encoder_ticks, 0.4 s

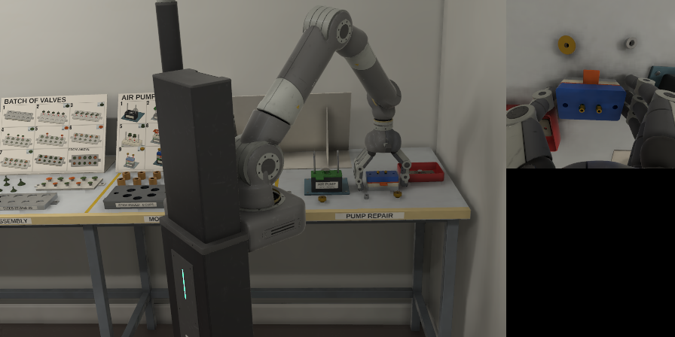R joints 0 35 14 100 -25 55 -138, 609 99 825, -1 0 -100, -78 62 1, 115, tips 0 -70 176, 30 68 178, 0 68 178, -30 68 178. Torso joints 661. Base. Camera -698 -1167 1521, 51 79 -33, 83 -56 -5
2052,2444,2203,3183,1762,2676,479,115,0,-70,176,30,68,178,0,68,178,-30,68,178,661,0,0,2048

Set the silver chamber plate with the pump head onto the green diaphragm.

2052,2447,2203,3184,1762,2670,481,108,0,-65,176,30,64,178,0,65,178,-30,64,178,661,0,0,2048
